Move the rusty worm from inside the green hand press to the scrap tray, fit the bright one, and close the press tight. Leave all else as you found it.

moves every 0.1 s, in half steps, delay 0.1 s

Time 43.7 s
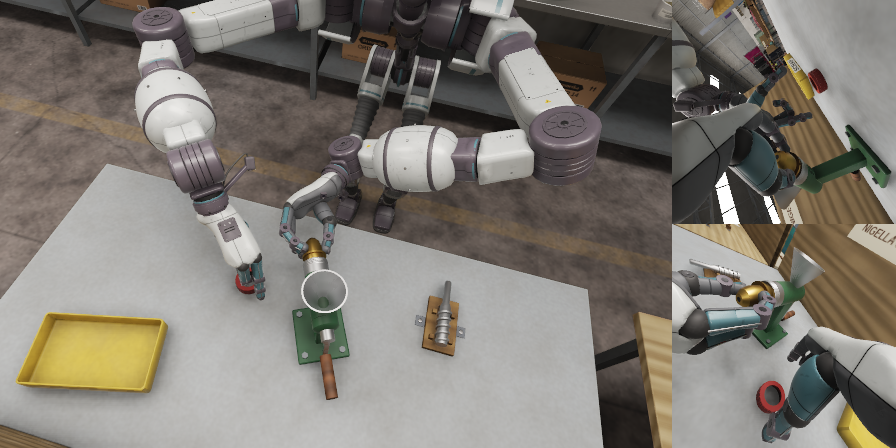C557 R467691344500600500550500414078t521492653i522627654m508554593e408644469 L502676348518500402598509518027t521467653i530419655m505420654e618626380

Rt500510500i500489500 L495498526t504474492i499519493
Rt500510500i500490500 L494498535i499520493
Rt500510500i500490500 L494498543500500500500t502476492i500518494m501508497
Rt500511500i500490500 L491498548e475502499
Rt500511500i500489500 L494500550502500499500e475498499
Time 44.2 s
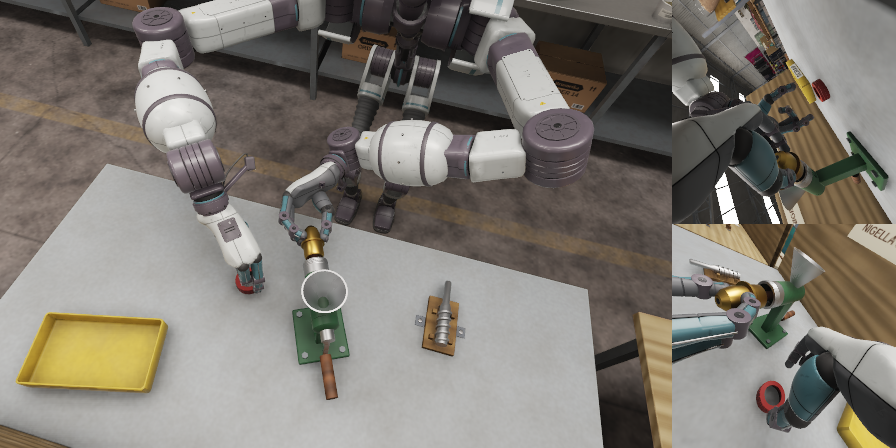C557 R467691344500600500550500414050t521511653i522609655m508554593e408644469 L500676357517501402598509517027t522467653i530419655m506421654e615627380

Rt500510500i500489500 L498506551508502498500e487498500
Rt500509500i500489500 L505510546515504495500
Rt500498500i500499500 L515512535523504493500
Rt501510498i501488498m500500498 L524514524529506491500t502475493
Rt500499500i500497500m500501500 L528508510531508493500t502472492i499520494m500508497e560480505
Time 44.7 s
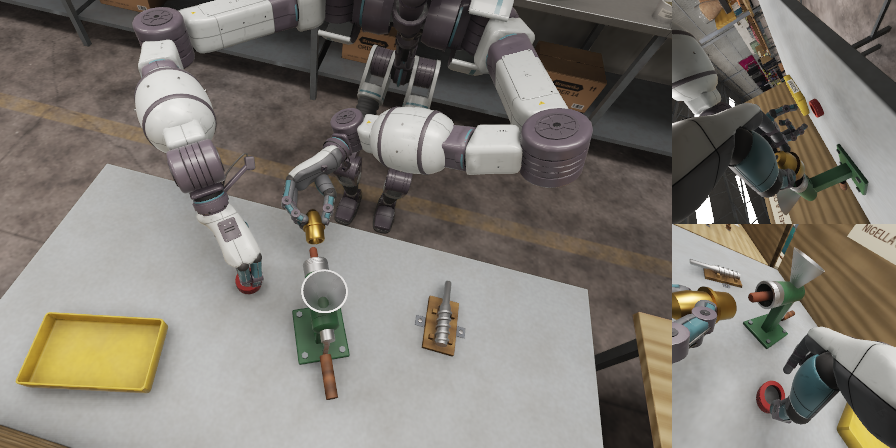C557 R467691344500600500550500414034t521521653i522596655m508554593e408644469 L502679368515514402599502515027t522467652i530420654m506421654e614628380

R502496501500498500500t500503500i500496500m500500501 L531502499533508492500t503468489i499522492m500510496e569470509
R504490505498496501500t500508499i500492499m500500499 L534496488534508494500t503465488i499524491m500511496e583470513
R509478508496490501500t500499500i499500500m500500501e497496505 L535492477534510494500i499525491
R514462512494482500500t500499500i500501500e495500506 L538488468534512494500e592468523
R521458521494474500500t500496501m500500501e494500508 L541490461534512496500e593468527
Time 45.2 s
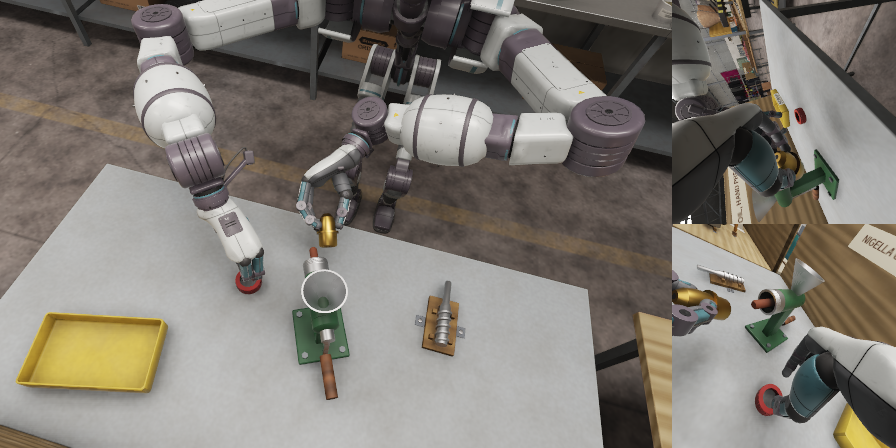C557 R469688345500600498555498417023t522528653i522588654m509554592e408642470 L510681366509542410600492506026t522467653i531420654m506421654e633621383

R525434522489468499500 L540476453535512498500
R532434524487462500500 L542480452534512496500
R536436523486460502500 L544476443532512497500
R537442518486458502500 L547476434535514498500
R538450516486458502500e507494488 L549474427535514498500e556488527
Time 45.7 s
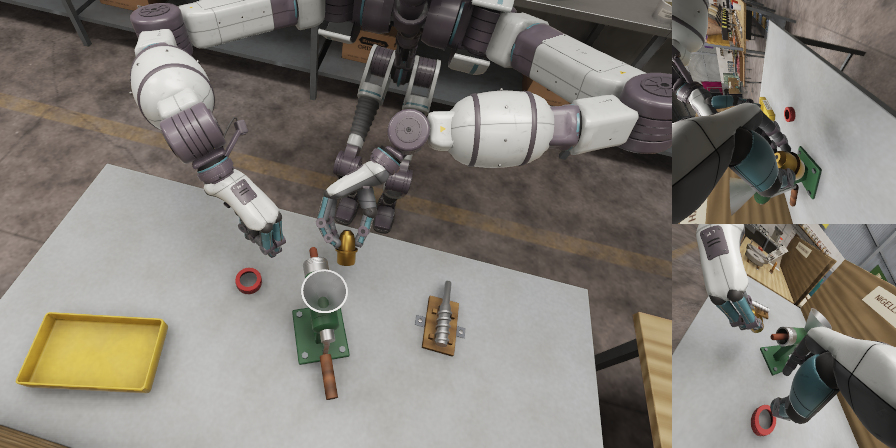C557 R475673350501599487577491436027t521525653i522591654m509554593e407642471 L520678355502566425599488493026t521467653i532420655m506421654e655612390

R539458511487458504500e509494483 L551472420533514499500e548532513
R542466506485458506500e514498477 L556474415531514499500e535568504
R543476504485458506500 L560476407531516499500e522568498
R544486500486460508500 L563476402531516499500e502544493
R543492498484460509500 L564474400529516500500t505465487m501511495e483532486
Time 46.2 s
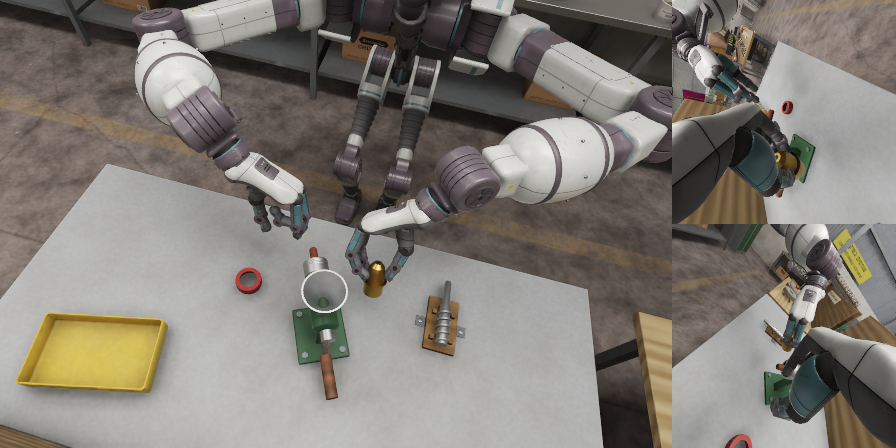C557 R488662352505596472597489477027t521525653i522591654m509554593e409641466 L536672332493587451596493474026t521467653i532420654m506421654e667621394

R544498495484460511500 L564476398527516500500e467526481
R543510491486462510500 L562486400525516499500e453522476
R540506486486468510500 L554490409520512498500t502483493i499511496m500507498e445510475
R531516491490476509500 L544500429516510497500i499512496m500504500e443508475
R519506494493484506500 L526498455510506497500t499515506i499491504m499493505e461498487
